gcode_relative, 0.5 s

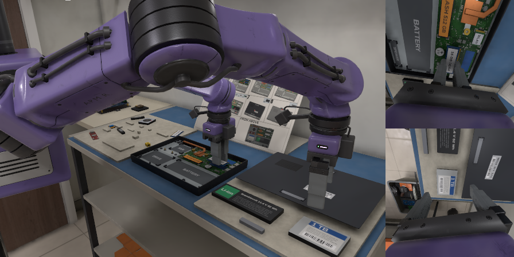R 555 -406 117, 0 -1 -100, 87 50 0, 94. L 548 -55 39, 0 0 -100, 96 26 0, 20. Base. Camera 94 -742 445, 44 83 -35, 87 -48 -4

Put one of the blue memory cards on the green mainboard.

T1 G91 G1 X0.3 Y0.3 Z0.0
T2 G91 G1 X0.4 Y-0.2 Z-9.0 A0.0 B0.0 C0.0 S13.9
